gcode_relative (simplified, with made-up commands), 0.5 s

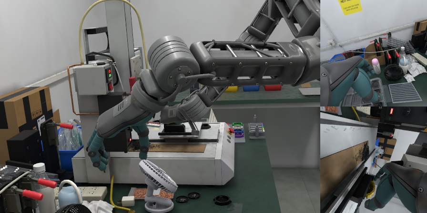R 474 -36 209, 26 -87 -42, 96 29 0, 43, tips 15 8 124, 15 87 126, 7 44 66, -10 42 59. L 230 690 367, 16 -29 -94, -88 -48 0, 60, tips 15 -9 125, 21 -84 125, 5 -84 125, -13 -85 122. Base. Camera -168 1266 629, 46 -86 -24, -89 -46 -7

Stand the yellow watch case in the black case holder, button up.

T1 G91 G1 X-12.4 Y-1.0 Z11.6 A0.0 B0.0 C0.0 S42.8
T1 M100 (index) -0.2 -1.1 0.1
T1 M100 (middle) 0.0 -0.3 3.6
T1 M100 (ring) 0.1 -0.2 3.7
T2 G91 G1 X0.0 Y0.0 Z0.0 A0.0 B0.0 C0.0 S60.0
